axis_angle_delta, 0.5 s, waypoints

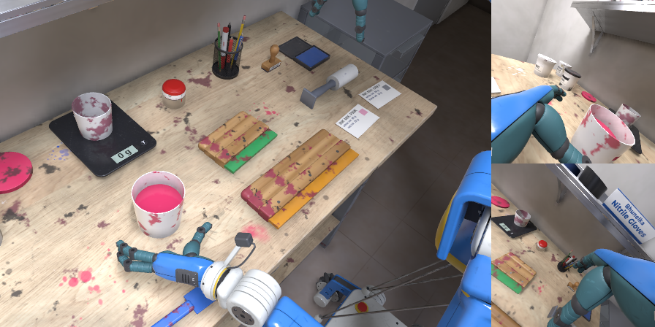R 535 -16 340, 0 0 -100, 100 0 0, 96, tips 15 -12 123, 21 106 124, 4 106 125. L 517 470 81, 83 -44 -35, -47 -88 0, 96, tips 14 35 109, 20 -129 108, 4 -128 109. Camera 204 733 786, 35 -55 -76, -74 -66 14

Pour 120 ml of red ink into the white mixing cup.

right position: 0.0 0.0 0.0; rotation: 0.74 -0.66 -0.08 0.1
left position: 2.8 -1.6 -1.2; rotation: -0.74 -0.67 -0.02 0.5; thumb: 0.1 -0.5 0.4; index: 0.1 0.8 0.6; middle: 0.0 0.5 0.5
